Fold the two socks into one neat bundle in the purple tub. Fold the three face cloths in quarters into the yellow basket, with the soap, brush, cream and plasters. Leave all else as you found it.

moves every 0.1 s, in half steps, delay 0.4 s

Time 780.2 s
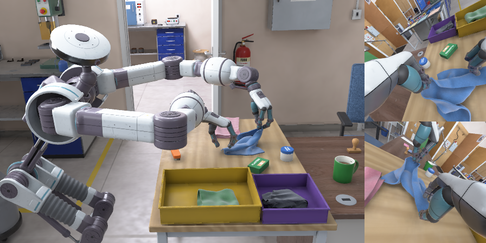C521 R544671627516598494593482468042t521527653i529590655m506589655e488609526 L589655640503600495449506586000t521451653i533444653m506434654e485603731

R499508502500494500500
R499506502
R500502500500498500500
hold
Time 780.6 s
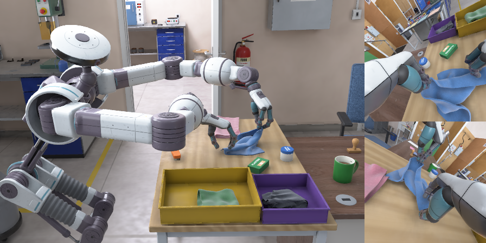C521 R543673627517598496595482476042t521527653i529590655m506589655e486609523 L589655640503600495449505586000t521451653i533444653m506434654e485604731

hold
hold
hold
R500502500
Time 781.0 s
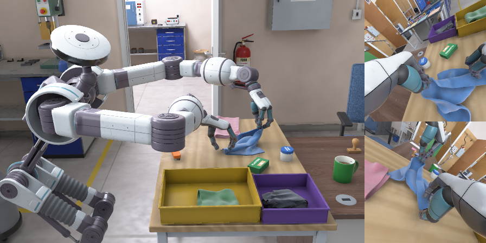C521 R543673627517598496596482477042t521527653i529590655m506589655e486610522 L589655640503600495449505586000t521451653i533444653m506434654e485604731

hold
R500504500
hold
R500504500
hold
R500504500
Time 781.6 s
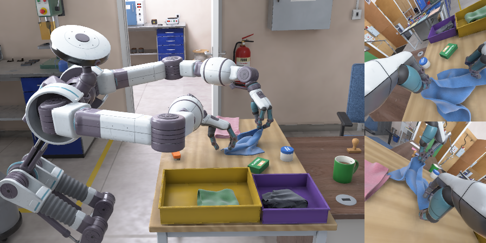C521 R543674627517598496596482477042t521527653i529590655m506589655e486610522 L589655640503600495449505586000t521451653i533444653m506434654e485604731

hold
R500504500
hold
hold
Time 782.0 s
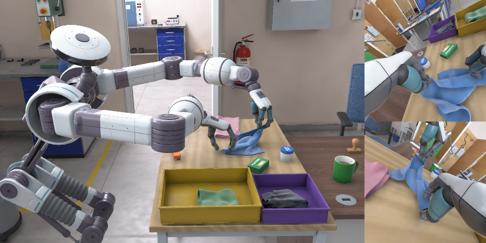C521 R543674627517598496596482477042t521527653i529590655m506589655e486610522 L589655640503600495449505586000t521451653i533444653m506434654e485604731

hold
Rt500501500i500497500m500498500
Rt500504500i500494500m500495500
R503502499m500495500
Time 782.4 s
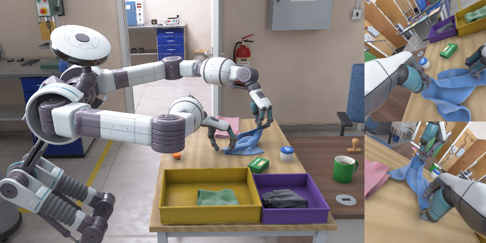C521 R543675627517598496596482477042t521527653i529590655m506589655e486611522 L589655640503600495449505586000t521451653i533444653m506434654e485604731

R505502498t500504501i500494500m500495500
R505500498t500503501i500494500m500494500
R504500500t500504500i500494500
R504502500t500506500i500493500m500494500
R504504500t500506500i500493500m500494500
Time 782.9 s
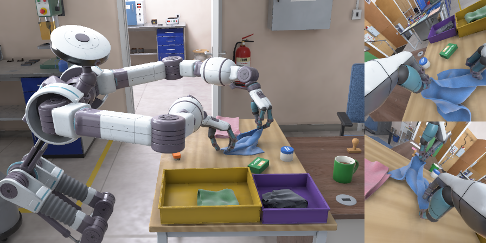C521 R544675627517598496596482477033t521530653i529584655m506584655e486611522 L589655640503600495449505586000t521451653i533444653m506434654e485604731

R504502497t500505500i501493500m500494500
R503502499t500506500i501493500m500494500
R504502500t500506499i500492499m500494499
R504504500t500506500i500492499m500494500
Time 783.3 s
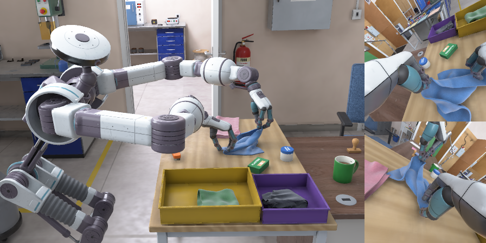C521 R545675627517598496596482477019t521537654i529575655m506576655e486611522 L589655640503600495449505586000t521451653i533444653m506434654e485604731

R505502498t500505500i500492499m500494500
R505502498t500505500i500493499m500495500
Rt500506500i500493499m500494500
R504504500t500507500m500494500
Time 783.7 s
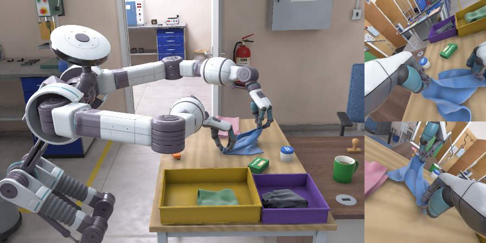C521 R546675627517598496596482477007t521542653i530569655m506570654e486611522 L589655640503600495449505586000t521451653i533444653m506434654e485604731

R505504498t500504499i500497499m500497499
R505504498t501517495i499489496m501494497
R505504498t503528490i498483493m501491495
Rt504537486i498479491m501489495
